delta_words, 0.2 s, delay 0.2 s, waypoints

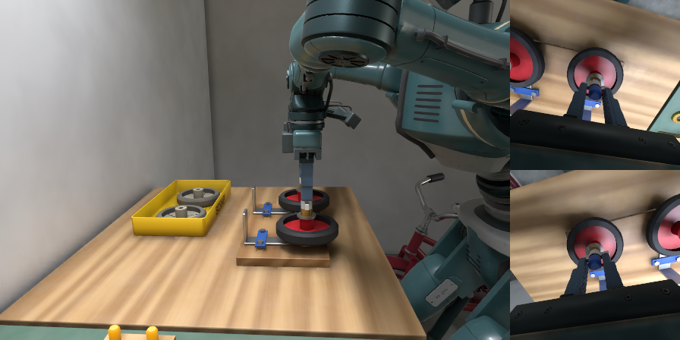R 106 215 855, 0 100 0, -10 0 -99, 25. L 91 214 685, 0 100 0, -10 0 -99, 27. Base. Camera 1137, -1 24 97, 100 3 0

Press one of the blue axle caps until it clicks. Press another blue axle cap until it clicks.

R up 5 open 5 L up 5 cw 1 open 3 B499500500
